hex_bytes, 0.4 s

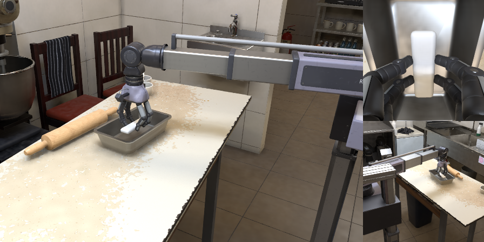R -140 546 1120, 0 100 0, -87 0 50, 29, tips 18 -22 146, 18 24 146, -18 23 146, -18 -22 146. Camera 1380, 2 43 90, 100 -4 0

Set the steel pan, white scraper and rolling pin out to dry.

80080197B800800800E23800800800800800800800800800800800800
